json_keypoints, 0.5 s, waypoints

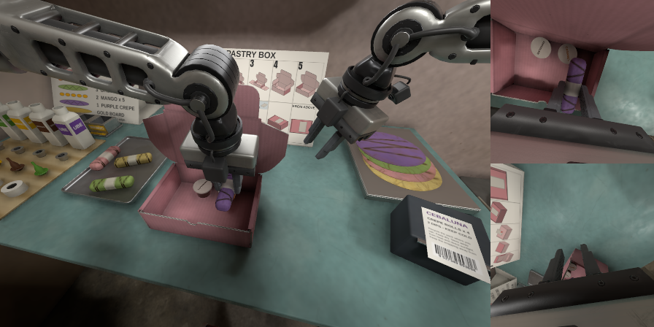R 461 -72 161, 17 25 -95, -76 -59 -29, 32. L 359 94 116, 17 0 -99, 0 -100 0, 28. Base. Camera 123 15 390, 74 14 -66, 18 -98 0
{"right": {"points": [440.3, -102.6, 275.2, 480.8, -57.2, 168.5, 441.3, -87.7, 153.3]}, "left": {"points": [338.7, 94.0, 233.9, 358.9, 70.2, 115.5, 359.0, 118.6, 115.7]}, "base": [0.0, 0.0, 0.000]}

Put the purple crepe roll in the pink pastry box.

{"right": {"points": [440.2, -102.4, 275.2, 480.6, -56.8, 168.6, 441.2, -87.4, 153.3]}, "left": {"points": [338.4, 78.9, 226.5, 358.9, 54.6, 108.4, 359.0, 102.0, 108.2]}}
